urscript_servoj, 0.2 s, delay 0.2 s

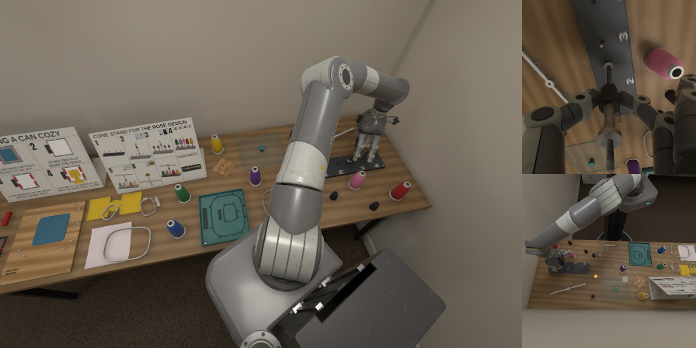R joints 48 69 -45 70 30 75 101, 273 -639 176, 2 4 -100, -76 65 1, 20, tips 0 -23 175, 30 101 174, 0 21 177, -30 95 176. Torso joints 906. Base. Head -36 58. Camera -5 116 981, 43 -31 -85, -59 -81 0
servoj([0.8411, 1.2082, -0.7926, 1.2138, 0.5253, 1.3006, 1.7622])
rq_move(222)
set_thumb([0.000, -0.023, 0.175])
set_index([0.030, 0.101, 0.174])
set_middle([0.000, 0.021, 0.177])
set_ring([-0.030, 0.095, 0.176])
set_torso([0.906])
set_base([0.000, 0.000, 0.0000])
set_head([-0.6327, 1.0146])

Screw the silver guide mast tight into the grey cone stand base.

servoj([0.7808, 1.2801, -0.9473, 1.2095, 0.6507, 1.3947, 2.3919])
rq_move(244)
set_thumb([0.000, -0.022, 0.175])
set_index([0.030, 0.103, 0.174])
set_middle([0.000, 0.018, 0.177])
set_base([0.000, 0.000, -0.0002])
